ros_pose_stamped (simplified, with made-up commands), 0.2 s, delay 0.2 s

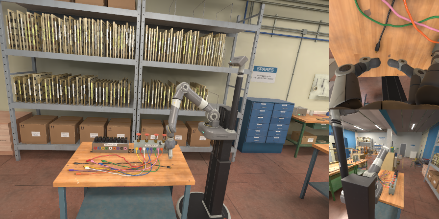R 475 117 109, -5 -9 -99, -4 -100 9, 16, tips 0 -21 158, 30 124 157, 0 19 160, -30 122 159. Base. Camera 830 1587 925, -18 -95 -24, -98 16 8
pose: {position: {x: 0.4745, y: 0.1166, z: 0.1091}, orientation: {x: 0.998, y: -0.020, z: -0.025, w: 0.045}}
gripper: {position: 0.0165}
thumb: {thumb_x: 0.0000, thumb_y: -0.0212, thumb_z: 0.1579}
index: {index_x: 0.0303, index_y: 0.1243, index_z: 0.1570}
middle: {middle_x: 0.0000, middle_y: 0.0186, middle_z: 0.1603}
ring: {ring_x: -0.0303, ring_y: 0.1222, ring_z: 0.1592}
base: {forward: 0.0000, left: 0.0000, turn_left: 0.000}

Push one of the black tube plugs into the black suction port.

pose: {position: {x: 0.4724, y: 0.1362, z: 0.1111}, orientation: {x: 0.993, y: -0.107, z: -0.029, w: 0.025}}
thumb: {thumb_x: 0.0000, thumb_y: -0.0209, thumb_z: 0.1581}
index: {index_x: 0.0303, index_y: 0.1242, index_z: 0.1572}
middle: {middle_x: 0.0000, middle_y: 0.0188, middle_z: 0.1603}
ring: {ring_x: -0.0303, ring_y: 0.1255, ring_z: 0.1560}
